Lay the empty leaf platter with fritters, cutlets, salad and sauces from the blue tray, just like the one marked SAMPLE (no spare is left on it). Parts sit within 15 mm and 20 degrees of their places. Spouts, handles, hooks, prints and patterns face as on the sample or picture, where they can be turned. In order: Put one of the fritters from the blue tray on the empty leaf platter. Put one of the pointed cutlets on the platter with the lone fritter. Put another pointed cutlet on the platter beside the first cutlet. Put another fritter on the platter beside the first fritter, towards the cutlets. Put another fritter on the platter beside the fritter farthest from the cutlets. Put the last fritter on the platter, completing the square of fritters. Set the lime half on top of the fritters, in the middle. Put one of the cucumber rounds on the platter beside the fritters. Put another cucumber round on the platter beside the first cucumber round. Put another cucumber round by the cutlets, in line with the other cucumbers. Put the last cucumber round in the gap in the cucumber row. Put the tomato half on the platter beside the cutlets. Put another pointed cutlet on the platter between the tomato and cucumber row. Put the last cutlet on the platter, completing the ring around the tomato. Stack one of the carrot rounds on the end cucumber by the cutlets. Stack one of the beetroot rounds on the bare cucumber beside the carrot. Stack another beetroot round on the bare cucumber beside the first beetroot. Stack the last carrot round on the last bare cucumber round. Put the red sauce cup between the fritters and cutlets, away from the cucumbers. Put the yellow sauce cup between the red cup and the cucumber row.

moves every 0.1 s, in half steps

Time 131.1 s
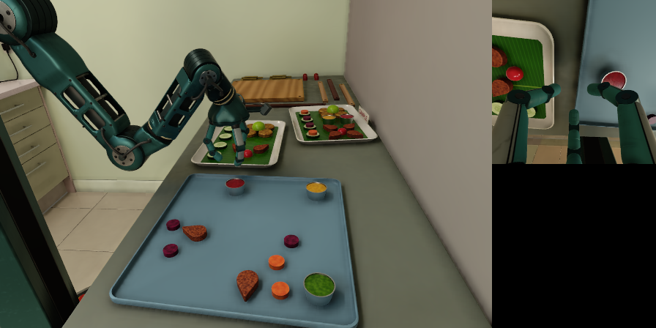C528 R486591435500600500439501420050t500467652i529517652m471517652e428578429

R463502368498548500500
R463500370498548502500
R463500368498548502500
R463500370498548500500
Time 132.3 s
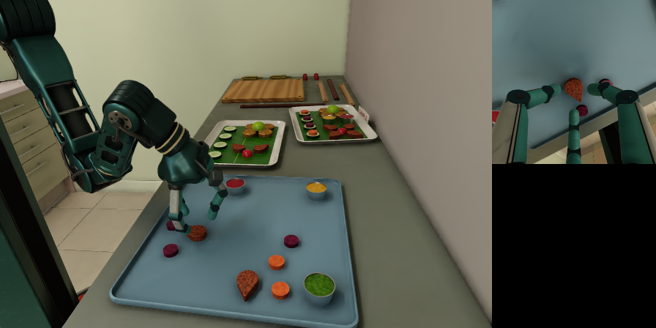C528 R471595380500600500402500478050t500467652i529517652m471517652e415581409

hold
hold
R500514502
R500528502
R500532502
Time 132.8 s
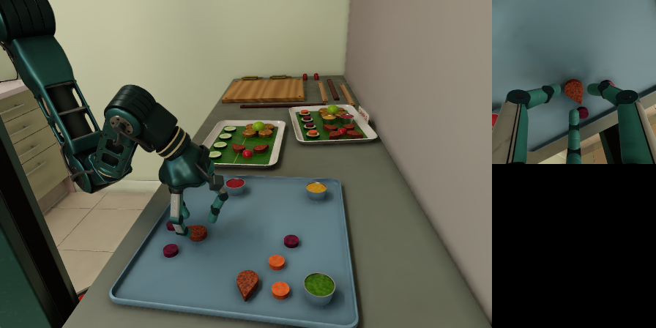C528 R471598381499600500402499478050t500467652i529517652m471517652e414581410

R500526500498500498500
R500522500
R500516500t500502500i498499500m502499500
Rt500505500i496498500m504498500
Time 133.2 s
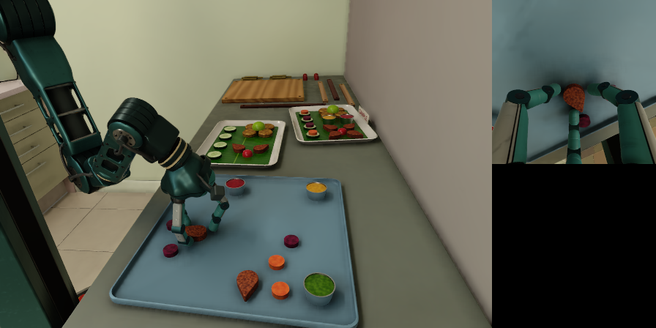C528 R471603381500600500402500478049t500467652i529516652m471517652e412583412

R500502500
Rt500504500i496498500m504498500
Rt500504500i496498500m504498500
Rt500504500m504498500
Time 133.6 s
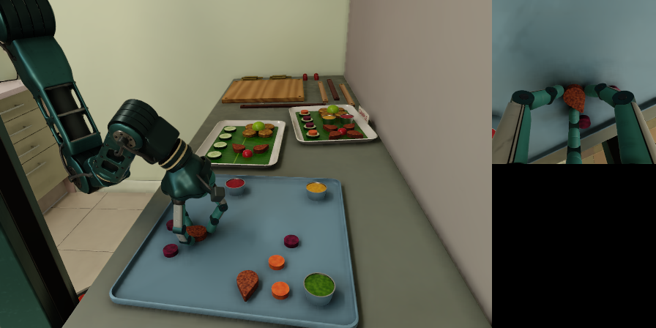C528 R471603380500600499402500478039t500473652i524514652m476514652e411583412

Rt500505500i496498500m504498500
Rt500501499i498499499m502499499
Rt500504498i493496497m506497497
Rt500505498i492496497m507496497
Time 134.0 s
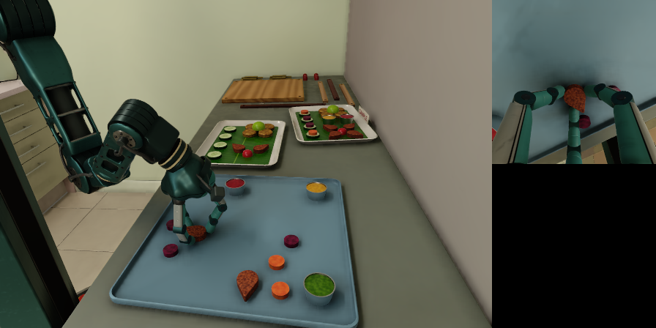C528 R471603381500600499402500478035t500474652i523513652m478513652e411583412

R500498500m506497498
R500492500
R500480502
R503462512500498500500
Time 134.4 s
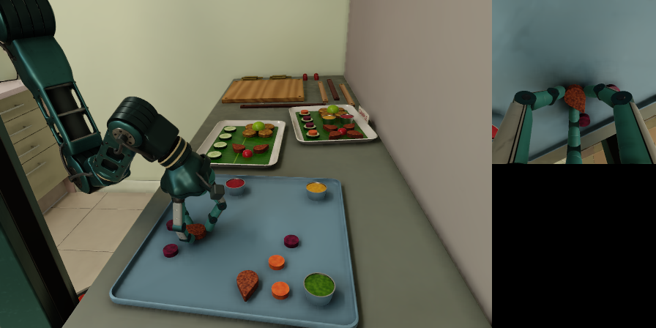C528 R471601381500600499402500478034t500475652i523513652m478513652e412582411

R506450526500492500500
R514452559500480500500
R518466593502470500500
R522482615502464502500
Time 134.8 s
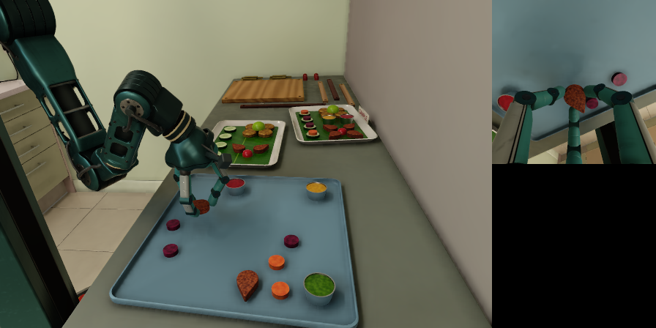C528 R473592392501600500406501466034t500475652i523513652m478513652e417581412

R522494621500462502500
R524500621500460500500
R524500621502460500500
R524500621502462500500
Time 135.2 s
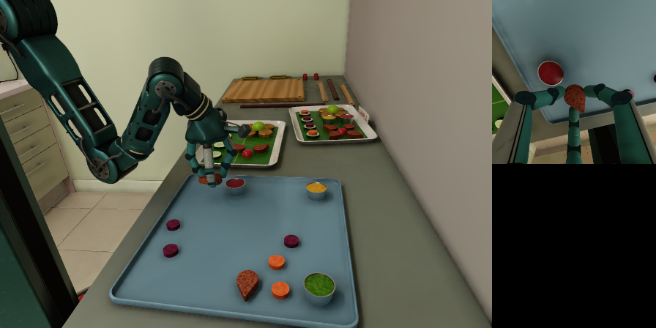C528 R478592417500600499419500441034t500475652i523513652m478513652e420581421

R524500623502462500500
R524500623502460500500
R524500621502460500500
R524504617502462500500
